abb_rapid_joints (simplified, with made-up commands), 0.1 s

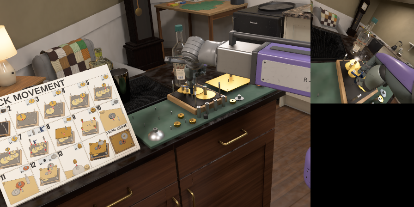R joints -37 93 90 -40 -67 71, 651 324 114, 20 5 -98, 90 -41 16, 7, tips 16 36 122, 23 59 122, 6 56 123, -8 29 66, -17 31 58. Torso joints 710. Base. Camera -411 626 599, 88 -13 -45, -21 -97 -12
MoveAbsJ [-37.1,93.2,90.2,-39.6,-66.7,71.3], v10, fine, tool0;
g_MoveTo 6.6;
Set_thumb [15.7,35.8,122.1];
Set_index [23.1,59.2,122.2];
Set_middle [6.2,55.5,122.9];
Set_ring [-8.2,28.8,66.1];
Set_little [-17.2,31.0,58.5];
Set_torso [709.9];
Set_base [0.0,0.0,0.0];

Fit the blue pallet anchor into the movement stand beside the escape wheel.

MoveAbsJ [-37.1,92.4,90.4,-39.8,-66.0,71.8], v40, fine, tool0;
g_MoveTo 0.0;
Set_thumb [14.1,41.7,120.0];
Set_index [23.1,59.7,122.5];
Set_middle [5.7,48.4,119.6];
Set_ring [-8.7,29.0,64.6];
Set_little [-16.7,31.3,59.8];
